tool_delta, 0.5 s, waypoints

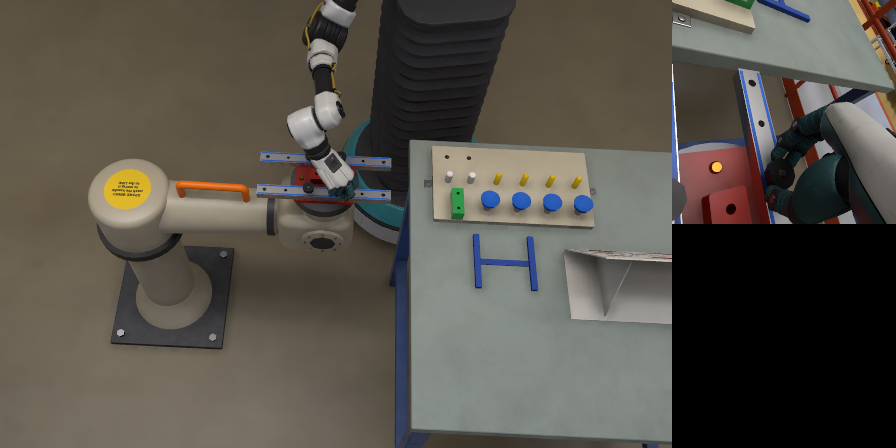R 45 1613 971, 0 100 0, 75 1 -66, 23, tips 14 29 124, 24 66 125, 6 68 125, -9 40 60, -21 40 54. Base. Camera 2524, 2 88 47, 100 -2 0

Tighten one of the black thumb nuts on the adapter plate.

R502500500499500618485t503503500i499498500m501497499r499502500l500501499 B500500500
